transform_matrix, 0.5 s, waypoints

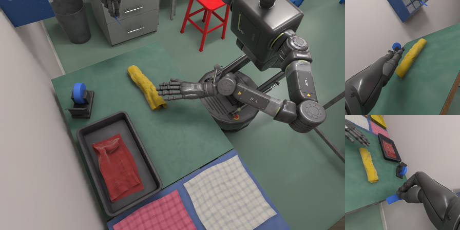R 701 -250 1020, 16 5 -99, 68 72 15, 0, tips 14 42 125, 24 45 124, 7 51 127, -10 43 56, -22 42 51. L 605 130 838, 36 -23 -90, -76 49 -43, 29, tips 56 -104 74, 27 -144 97, 5 -153 102, -18 -145 97, -40 -124 85. Base. Camera 920 527 1644, -28 -37 -89, -87 50 7
right matrix: -0.715 0.681 0.159 0.701 0.695 0.718 0.050 -0.250 -0.080 0.146 -0.986 1.020; gripper: 0.000; thumb: 0.014 0.042 0.125; index: 0.024 0.045 0.124; middle: 0.007 0.051 0.127; ring: -0.010 0.043 0.056; little: -0.022 0.042 0.051
left matrix: -0.541 -0.760 0.360 0.605 -0.841 0.489 -0.232 0.130 0.000 -0.429 -0.903 0.838; gripper: 0.029; thumb: 0.056 -0.104 0.074; index: 0.027 -0.144 0.097; middle: 0.005 -0.153 0.102; ring: -0.018 -0.145 0.097; little: -0.040 -0.124 0.085
base: 0.000 0.000 0.000

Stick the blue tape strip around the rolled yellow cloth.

right matrix: -0.715 0.681 0.158 0.701 0.695 0.718 0.049 -0.251 -0.080 0.145 -0.986 1.019; thumb: 0.016 0.058 0.120; index: 0.022 0.041 0.122; middle: 0.006 0.041 0.122; little: -0.021 0.041 0.051
left matrix: -0.608 -0.702 0.371 0.621 -0.794 0.537 -0.284 0.077 0.000 -0.467 -0.884 0.783; thumb: 0.056 -0.103 0.075; index: 0.027 -0.143 0.097; middle: 0.005 -0.153 0.103; little: -0.041 -0.125 0.083
